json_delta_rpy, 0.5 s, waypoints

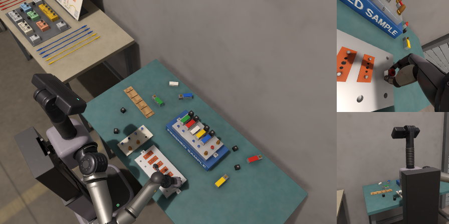R 366 -391 895, -3 1 -100, 89 -46 -4, 7, tips 12 26 104, 12 54 106, 5 37 53, -9 36 47. Base. Camera 66 -663 2323, 33 39 -86, 81 -59 4

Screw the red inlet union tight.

{"arm": {"position": {"x": 0.6, "y": -0.8, "z": 0.6}, "rotation": {"roll": -1.2, "pitch": -1.5, "yaw": -67.9}, "grip": 0.00, "thumb": {"thumb_x": 3.7, "thumb_y": 15.1, "thumb_z": -5.1}, "index": {"index_x": 3.7, "index_y": -20.7, "index_z": -8.0}, "middle": {"middle_x": -0.1, "middle_y": 0.0, "middle_z": -0.1}, "ring": {"ring_x": 0.0, "ring_y": 0.0, "ring_z": -0.1}}, "base": {"forward": -0.2, "left": 0.1, "turn_left": 0.0}}
